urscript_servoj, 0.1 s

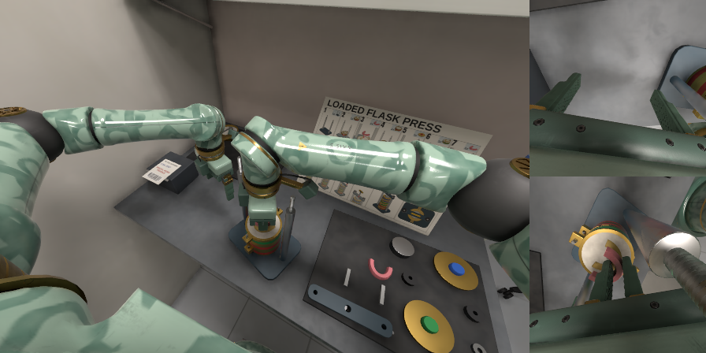R joints 93 -10 -92 87 -127 108 129, 353 129 145, 0 0 -100, -92 -40 0, 15. L joints 87 61 -92 109 112 -99 53, 443 310 98, 0 1 -100, -43 -90 -1, 102. Torso joints 359. Base. Camera 133 32 537, 64 27 -72, 39 -92 0
servoj([1.6225, -0.1711, -1.6006, 1.5205, -2.2217, 1.8841, 2.2545]) # right
rq_move(220) # right
servoj([1.5119, 1.0671, -1.5980, 1.9008, 1.9630, -1.7336, 0.9305]) # left
rq_move(20) # left
set_torso([0.359])
set_base([0.000, 0.000, 0.0000])

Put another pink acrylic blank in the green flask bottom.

servoj([1.6156, -0.1755, -1.6115, 1.5124, -2.2283, 1.8819, 2.2615]) # right
rq_move(232) # right
set_base([0.000, 0.000, -0.0001])
